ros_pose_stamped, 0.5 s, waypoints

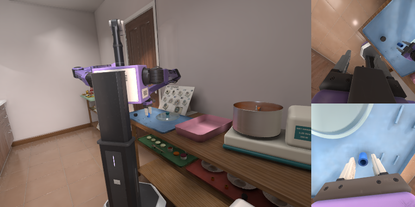R 445 -28 43, 0 0 -100, -97 26 0, 48. L 450 270 293, 0 0 -100, 0 -100 0, 72. Base. Camera -932 -547 463, 93 30 -22, 29 -96 -7
right_pose: {position: {x: 0.4447, y: -0.0277, z: 0.0428}, orientation: {x: 0.609, y: -0.793, z: -0.001, w: 0.001}}
right_gripper: {position: 0.0479}
left_pose: {position: {x: 0.4504, y: 0.2703, z: 0.2931}, orientation: {x: 1.000, y: 0.000, z: -0.001, w: 0.002}}
left_gripper: {position: 0.0721}
base: {forward: 0.0000, left: 0.0000, turn_left: 0.000}

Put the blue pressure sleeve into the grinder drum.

right_pose: {position: {x: 0.4447, y: -0.0277, z: 0.0408}, orientation: {x: 0.609, y: -0.793, z: 0.003, w: 0.002}}
right_gripper: {position: 0.0079}
left_pose: {position: {x: 0.4496, y: 0.2709, z: 0.2937}, orientation: {x: 1.000, y: -0.001, z: -0.002, w: 0.001}}
